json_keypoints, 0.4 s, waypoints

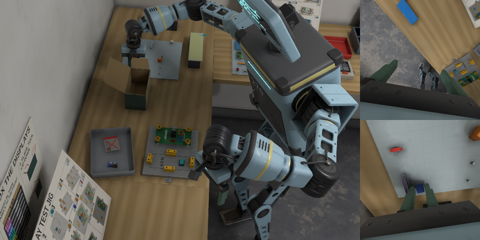R 452 -592 29, 4 10 -99, -93 37 0, 25. L 512 361 306, 0 0 -100, 17 -98 0, 110. Base. Camera 958 1077 1430, -30 -64 -71, -93 38 5
{"right": {"points": [446.4, -603.5, 148.5, 472.5, -600.1, 29.2, 430.7, -583.2, 29.1]}, "left": {"points": [512.3, 361.3, 426.2, 523.4, 296.8, 306.4, 500.9, 424.8, 306.0]}, "base": [0.0, 0.0, 0.000]}

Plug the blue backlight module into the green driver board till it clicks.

{"right": {"points": [447.1, -603.0, 148.6, 460.8, -595.4, 29.2, 442.0, -588.1, 29.2]}, "left": {"points": [512.8, 360.9, 425.8, 523.3, 296.9, 305.7, 501.4, 425.0, 305.9]}, "base": [0.1, 0.0, 0.000]}
